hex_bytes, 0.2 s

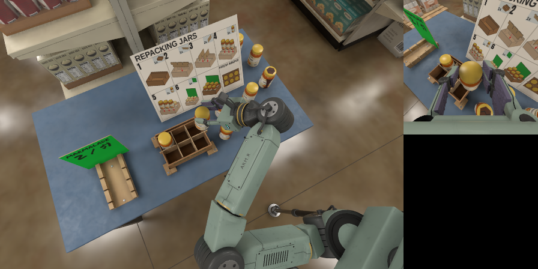R 9 600 284, -68 65 34, 45 0 89, 49. Base. Camera 823, 0 94 33, 100 0 0

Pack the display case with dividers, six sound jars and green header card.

8B869D9AB8A57FB76EA9B800800800
